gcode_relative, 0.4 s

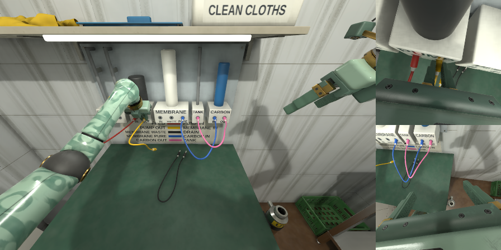R 424 -306 487, 52 20 -83, 34 -94 -1, 110. L 689 226 298, 52 1 -86, -1 -100 -1, 13. Base. Head 0 33. Camera 126 0 620, 84 0 -54, 0 -100 0

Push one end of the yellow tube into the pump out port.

T1 G91 G1 X0.4 Y0.0 Z-0.1
T2 G91 G1 X-7.4 Y0.3 Z1.2 A0.0 B0.0 C0.0 S0.0
